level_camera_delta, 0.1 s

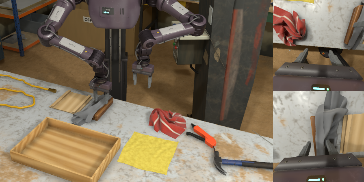R -160 1037 1568, 0 100 0, -93 0 36, 54. L 63 941 1597, 0 100 0, -93 0 37, 72. Base. Camera 1114, 2 53 85, 100 -3 0

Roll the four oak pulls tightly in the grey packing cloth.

R500494500500500500500 L500500500 B500500500
